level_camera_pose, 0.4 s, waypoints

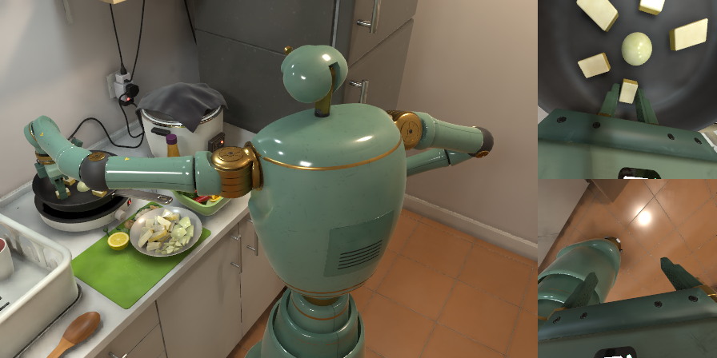R 391 1158 1252, 0 100 0, 91 0 41, 110. L -605 932 1121, 0 100 -1, 56 -1 -83, 29. Base. Camera 1869, 1 61 79, 100 -1 0
R598790563500600500591500541110 L349733530500600499556499417029 B500500500

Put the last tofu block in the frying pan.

L350726530500600499559499419029
